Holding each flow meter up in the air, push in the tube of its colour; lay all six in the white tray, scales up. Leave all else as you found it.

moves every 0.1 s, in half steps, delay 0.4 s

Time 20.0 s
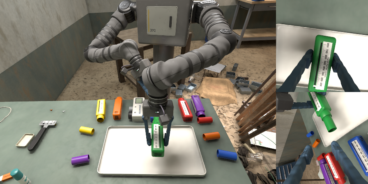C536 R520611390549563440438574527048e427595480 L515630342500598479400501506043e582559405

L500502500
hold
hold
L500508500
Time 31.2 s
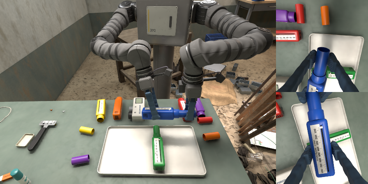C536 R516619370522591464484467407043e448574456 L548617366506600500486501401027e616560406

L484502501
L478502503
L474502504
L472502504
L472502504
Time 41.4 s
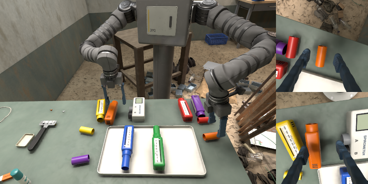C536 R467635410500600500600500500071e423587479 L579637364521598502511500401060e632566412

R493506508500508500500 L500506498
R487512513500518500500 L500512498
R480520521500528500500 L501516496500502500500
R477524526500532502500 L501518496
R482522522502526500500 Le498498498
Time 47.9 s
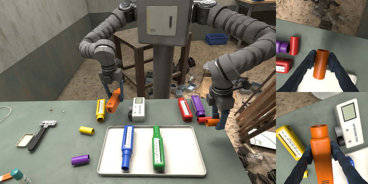C536 R472625407509600501595492469039e423580475 L576625361515599500494501400028e633559411

R607478466533596462500 L437472463487580525500
R607478466537596463500e534510476 L437472463485580524500
R603478467543594462500 L437472463482580522500
R601478467547592463500 L437472463478578521500
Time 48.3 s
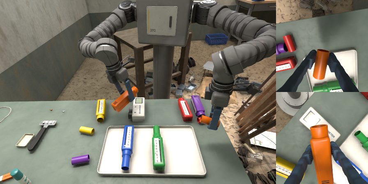C536 R488622402529596502564482425039e427578470 L566620355501600495454496411028e631558410

R599478468553588462500 L437472463476578520500
R597478468557584463500 L438472462473578518500
R595478467561582462500 L439472466471576519500
R589478466566578463500 L446474477471568517500
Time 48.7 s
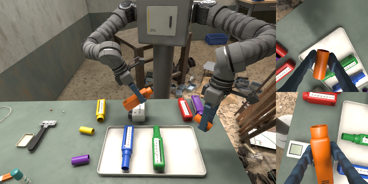C536 R503619397546589502522491403039e431579467 L557617350487599491426484435028e630558410

R587476467569576462500 L453478492474556514500
R585476467574572463500 L468482511480540511500
R583478467576568465500 L479488525487526507500
R579478466580564464500 L490494529
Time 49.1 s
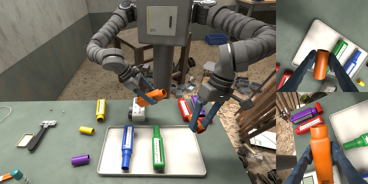C536 R518615392564577502478521405039e437580464 L548612344473595486408470473028e628558409

R573478468582558464500 L496496521
R567478469584552465500 L499498513
R559478471581546466500 L499500506
R548482475568536473500
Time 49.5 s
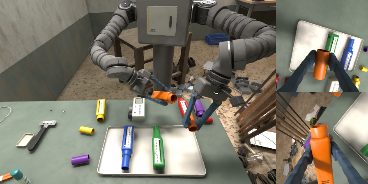C536 R533611386580560502453566441039e445582460 L542609346464592482407463498028e630560410

R535486480551526479500
R520492487530516487500
R511496494
hold
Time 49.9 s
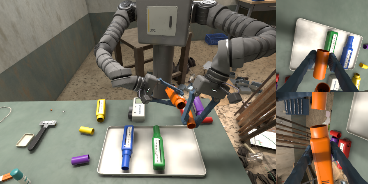C536 R543608382590543502458590488039e452583457 L542609348463591483407463499028e631560411

R502500500502502500500
hold
hold
hold
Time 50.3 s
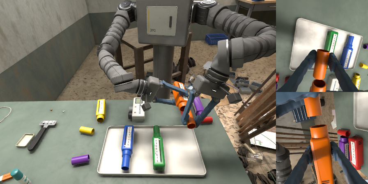C536 R545607380593537501463593503039e454584457 L542609348463591483407463499028e631560411

L499500504502500500500
L498502509
L495502515504500499500
L494504520504500499500
L495504522504500499500
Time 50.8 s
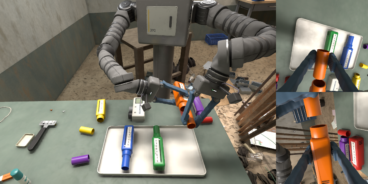C536 R545607380593537501463593503039e454584457 L542609348463591483407463499028e631560411

L495502522504500499500
L496502521
L500500516
L501500512
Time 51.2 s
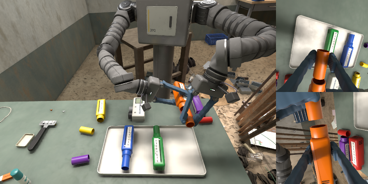C536 R545607380593537501463593503039e454584457 L542610351464592485407463498028e631560411

L500500508
L499500506
hold
hold
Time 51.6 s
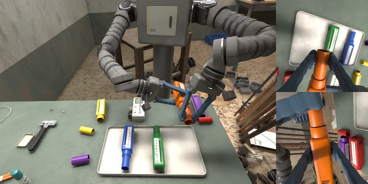C536 R545607380593537501463593503039e454584457 L541610353464592485407463498028e632560411

hold
L502498508
L501498514
L501498522
L500498527
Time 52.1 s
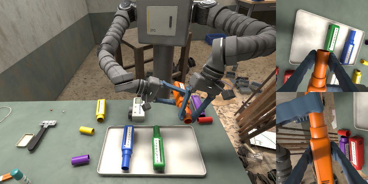C536 R545607380593537501463593503039e454584457 L541610354464592486407463498028e633560411

L498498529
L500498529
L498500527
L498500527
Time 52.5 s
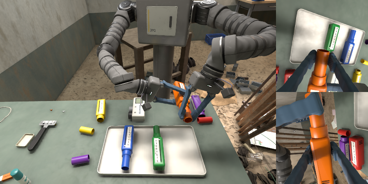C536 R546607380593537501463593503039e454584457 L541610356464592485407463498028e634560412

hold
hold
hold
hold
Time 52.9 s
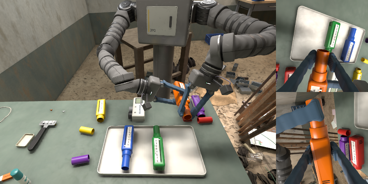C536 R546607381593537502463593503039e454585457 L542609359464592484407463498028e636560413

L495502507
L496502499
L496502491
L497502488
L500502490
hold
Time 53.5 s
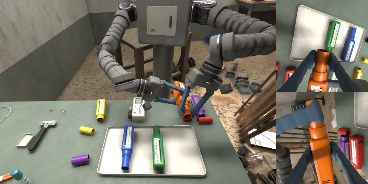C536 R546607381593537502463593503038e454585457 L542609359464592484407463498028e635560412

hold
L501500496
hold
hold
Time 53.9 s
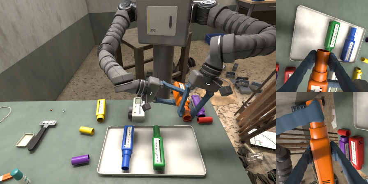C536 R545607380593537501463593504038e454584457 L541610358464592486407463498028e634560412

R500500500500500500500
hold
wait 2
R500500500
hold
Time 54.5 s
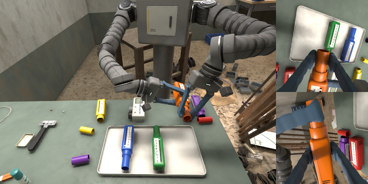C536 R545607380593537501463593503038e455584457 L541610358464592486407463498028e634560412

hold
hold
R500500502500500500520
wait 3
R500500500
hold
